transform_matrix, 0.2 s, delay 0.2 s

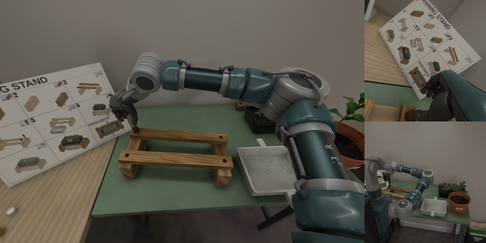R 511 167 142, 6 5 -100, 46 89 7, 34, tips 14 20 126, 21 69 125, 3 70 126, -13 70 121, -28 72 109. Base. Head -3 43. Camera 137 -5 474, 73 -4 -68, -5 -100 0
matrix: -0.887 0.457 0.058 0.511 0.460 0.886 0.054 0.167 -0.026 0.075 -0.997 0.142; gripper: 0.034; thumb: 0.014 0.020 0.126; index: 0.021 0.069 0.125; middle: 0.003 0.070 0.126; ring: -0.013 0.070 0.121; little: -0.028 0.072 0.109
base: 0.000 0.000 0.000
head: -0.050 0.749

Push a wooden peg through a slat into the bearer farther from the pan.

matrix: -0.888 0.456 0.062 0.509 0.460 0.886 0.060 0.167 -0.027 0.082 -0.996 0.147; gripper: 0.031; thumb: 0.015 0.024 0.124; ring: -0.013 0.069 0.121
head: -0.048 0.749
